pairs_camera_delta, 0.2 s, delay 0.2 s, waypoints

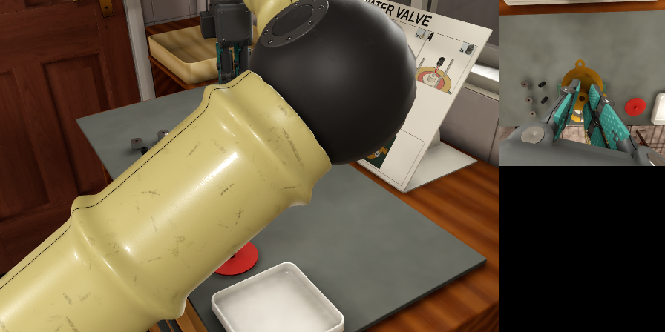R -24 -137 859, 4 84 54, 20 52 -83, 18. Camera 1405, -5 -84 -53

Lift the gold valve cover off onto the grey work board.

position x=+42 y=+27 z=+42 rotation rx=+0.3 ry=+0.2 rz=-0.4 grip=-18
